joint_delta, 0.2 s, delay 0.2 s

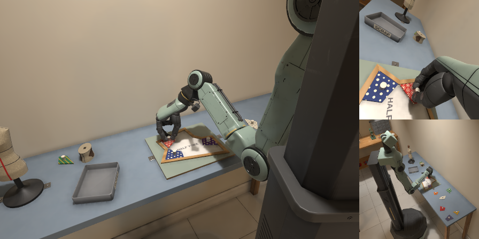R joints -31 5 116 29 -96 -44, 403 324 39, 0 0 -100, 10 100 0, 4, tips 20 45 149, 31 71 150, 8 64 150, -13 48 77. Torso joints 615. Base. Camera -335 251 552, 86 3 -51, 1 -100 -5

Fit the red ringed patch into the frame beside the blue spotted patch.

R496497494495512501502t500499500i500501500m500501500r500500500
